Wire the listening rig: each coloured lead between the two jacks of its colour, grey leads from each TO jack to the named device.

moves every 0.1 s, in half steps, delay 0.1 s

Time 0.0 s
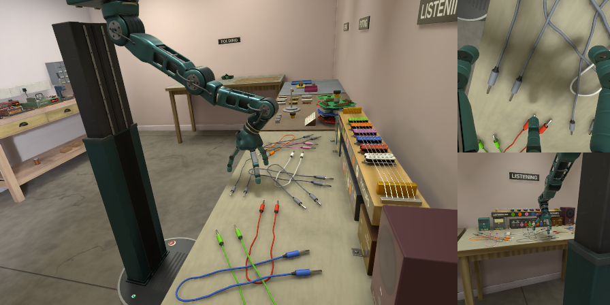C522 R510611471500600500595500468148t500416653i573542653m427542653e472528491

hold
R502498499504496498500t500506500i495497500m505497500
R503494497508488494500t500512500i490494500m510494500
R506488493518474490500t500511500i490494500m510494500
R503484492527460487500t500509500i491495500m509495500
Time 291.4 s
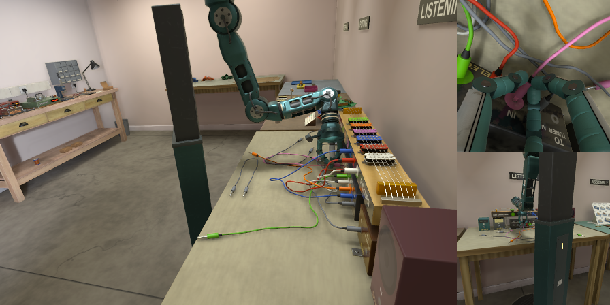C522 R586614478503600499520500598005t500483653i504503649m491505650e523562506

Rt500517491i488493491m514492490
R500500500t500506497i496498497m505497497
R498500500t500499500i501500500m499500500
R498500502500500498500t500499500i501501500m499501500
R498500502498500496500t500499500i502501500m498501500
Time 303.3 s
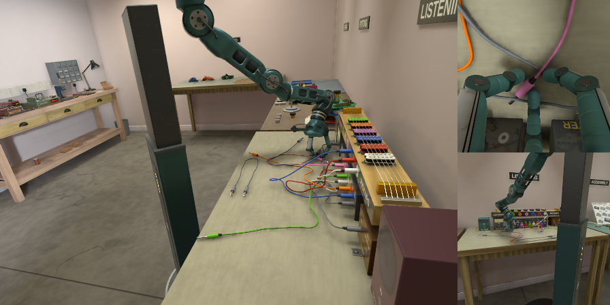C522 R584621513501600495574503567029t500477652i520511653m480511653e536540518

R507512494
hold
hold
R506506496t500502500i499499500m503498500
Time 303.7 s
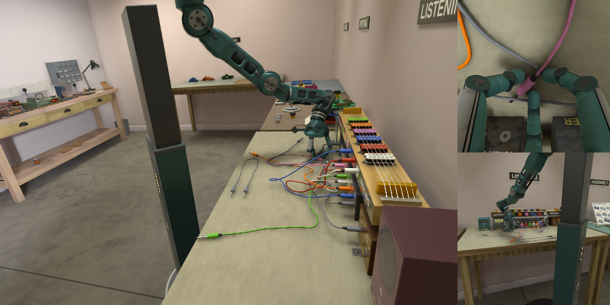C522 R585621513503600496574501567029t500477652i519511653m480511653e536540517

R504502495t500505500m505497500
R501506496
R501512498t500505500m505497500
R501514498t500505500i499500500m505497500
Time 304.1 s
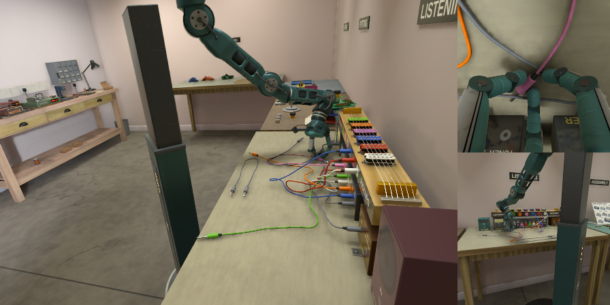C522 R585621513503600495574501567022t500482652i519511652m485509653e536540517

Rt500505500i501500500
R501514496t500503499i497498499m504498498
Rt500510495i487492495m514492492
R501512496498500499500t500517490i478487489m522487485
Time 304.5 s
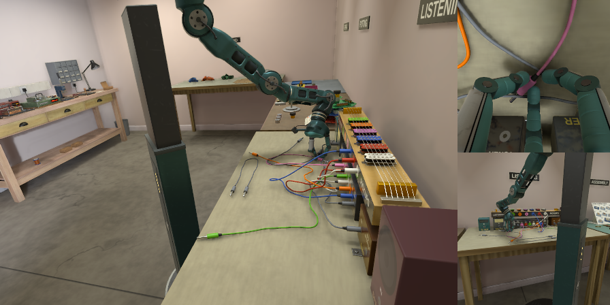C522 R585622513504600495574501567018t500484653i518511651m488507653e537539518

Rt500520489i477487487m524486483
Ri484491490m522487484
hold
hold
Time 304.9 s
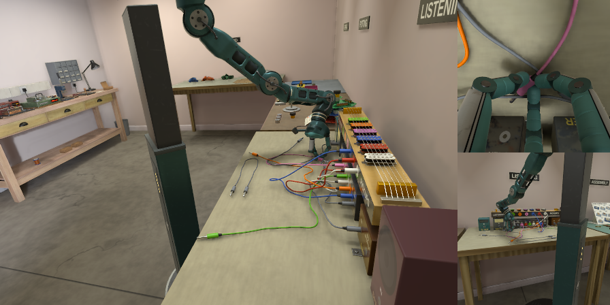C522 R586622513504600494575501566008t500484652i509505648m490505651e537540518

hold
R498502499
R498498499500498500500
R493494506502492494500
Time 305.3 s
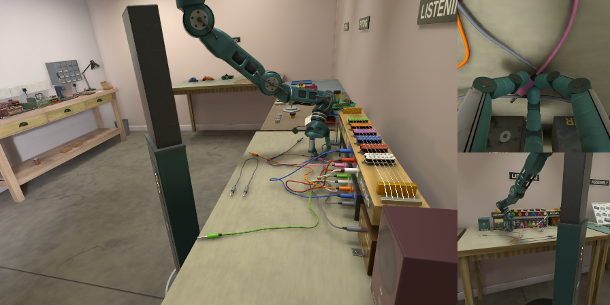C522 R585622513504600494575501567008t500484652i509505649m491505651e535541517

R489488513506486489500
R483482522506482483500
R483472522506478479500
R484464515505476474500
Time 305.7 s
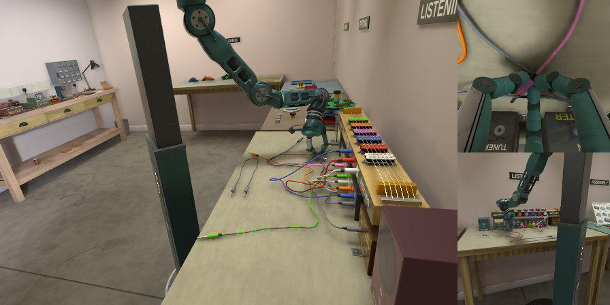C522 R583618516515599499566490575008t500484652i509505649m491505651e522552517

R487456506503474474500
R481458493499472480500
R475464482493472489500
R475476480492478497500
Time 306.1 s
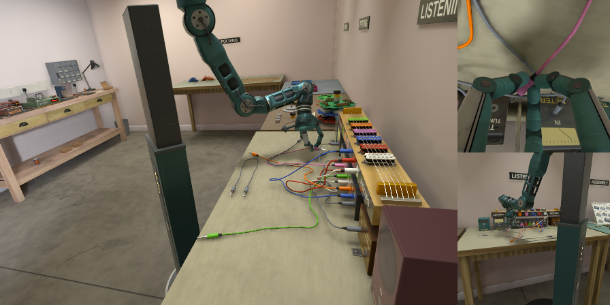C522 R579610515529596503548483586008t500484652i509505649m491505651e507559514

R482488485493486502500
R493496491497492503500
hold
hold
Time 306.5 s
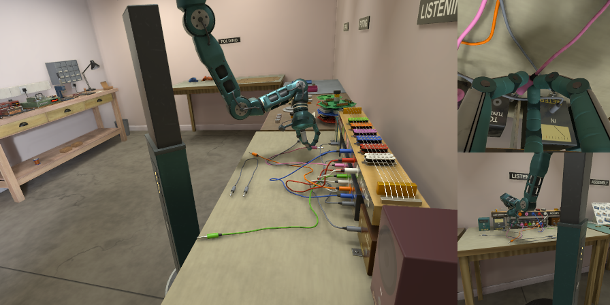C522 R577609513527596503542486590007t500483652i508504648m492505651e505560514

Ri488493491m520488486
hold
hold
hold
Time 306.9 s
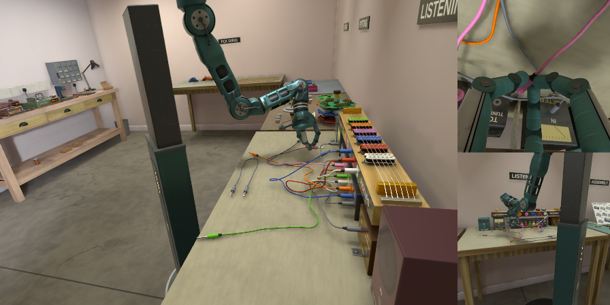C522 R577609513527596503542486590007t500483653i507504648m492505651e505560514

hold
R485500507500498496500
R465500513500494494500
R446500520503490492500i489492492m519488486
R436494517503486492500i489492492m519488486
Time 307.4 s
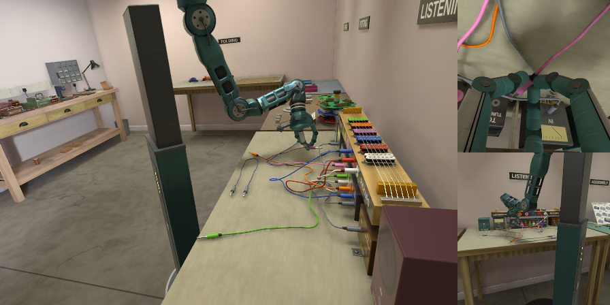C522 R574609514529596503540485590007t500483653i507504648m492505651e501562513

R446476484500484496500i489492491m519488485
R466458447494484500500i489492491m519487485
R487448420489484507500i489491491m519487485
R499446410485482512500i489491491m518487485
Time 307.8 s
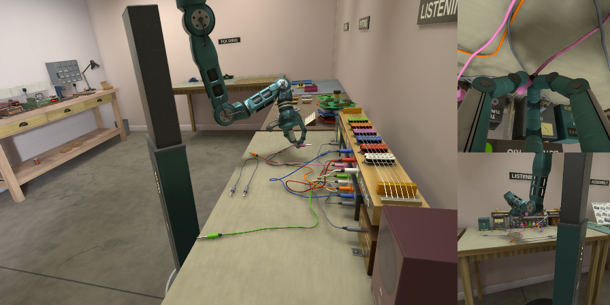C522 R563603510532595505528485595007t500483653i507504648m492505651e489564510

R507442407486482514500i489491491m518487485
R506440408486484516500i489491491m518487485
R507436413486484516500i489491491m518487485
R506434415486484514500i490491491m518487485
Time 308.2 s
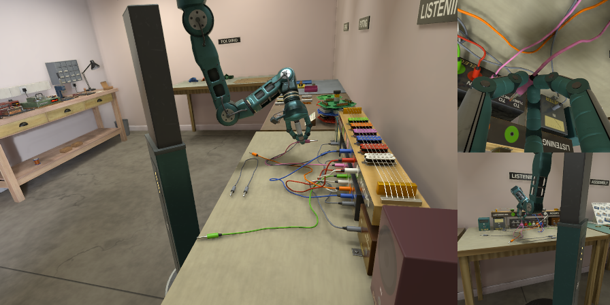C522 R564591491521598500517497598007t500483653i507504648m492505651e497563507

R510428421488488510500i490491491m518487485
R516434427491492507500i490491491m518487485
R530478441497498509500i490491491m518487485
R538528454504502512500i490490491m518486485
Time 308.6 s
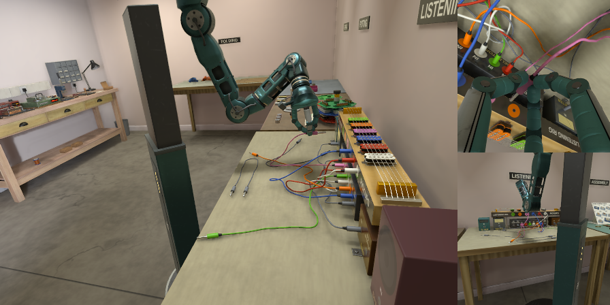C522 R566577474515599494510504599007t500483653i507504648m492505651e508559502

R534550472506504513500i490490491m518486485
R523544485505502508500i490490491m518486485
R511526493i490490491m518486485
Rt500522488i490490491m518486485
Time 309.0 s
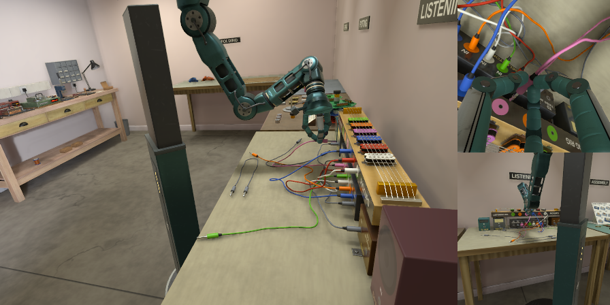C522 R572586469507600498511501599007t500483653i507504648m492505651e512557500

Ri491490491m518486485
Ri491490491m518486485
R502496501i491490491m517486485
R510480497499502497500i491490492m517486486
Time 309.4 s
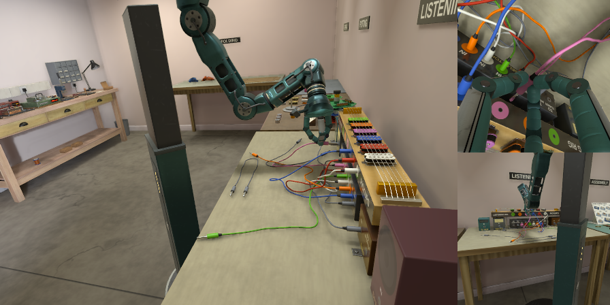C522 R572586469507600498511501599007t500483653i507504648m492505651e512557500

R518468496498504495500i491489492m517485486
R525492494498504493500i491489492m517485486
R530522494498502493500i491489492m517485486
R529528491i491489492m517485486
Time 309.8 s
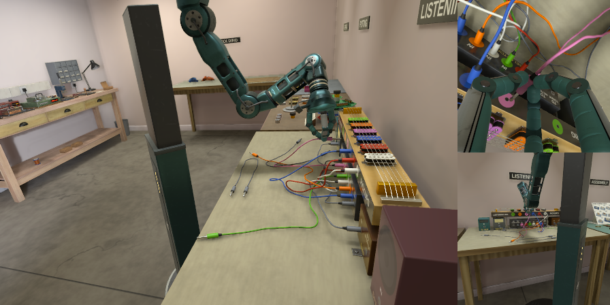C522 R577584468511599497513502599007t500483653i507504648m492505651e515556500

R531512492i491489492m517485486
R529502490i491489492m517485486
R527498491502500501500i491489492m517485486
R517498495i492489492m517485486
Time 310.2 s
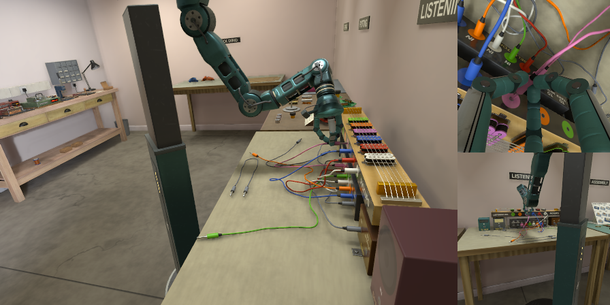C522 R583587466511599497513502599007t500483653i507504648m492505651e519553498

R507498498500500500500i492489492m517485486
Ri492489492m517485486
Ri492489492m517485486
Rt500517492i493493494m513489490
Rt500506498i498497498m504496497
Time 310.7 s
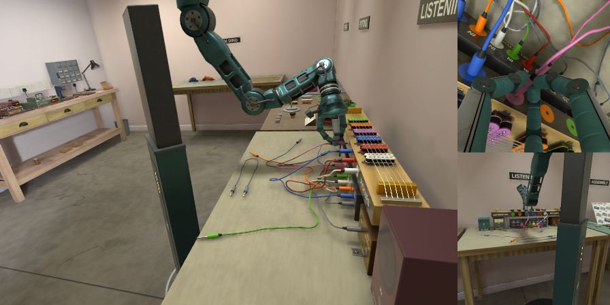C522 R584586466511599497513502599007t500483653i507504648m492505651e520553498

R499500502t500499500i501500500m499500500
R499500502499500497500t500499500i501501500m499501500
R497500501t500499499i502501500m498501500
R497500501495500490500t500498499i503502500m498501500
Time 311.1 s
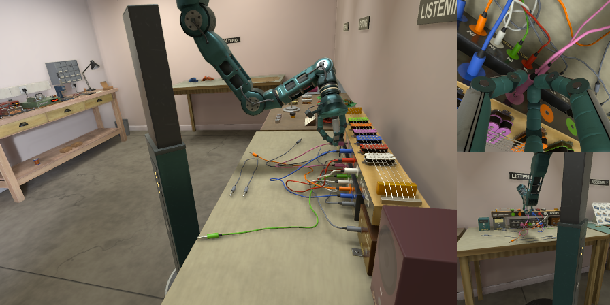C522 R584586466512599497513502599010t500481653i508505649m491505651e519553498

R497502501491500484500m498501500
R495506502487498476500t500499500i501501500
R495506502487496472500t500501500
R494508504486496469500i501500501m498501500
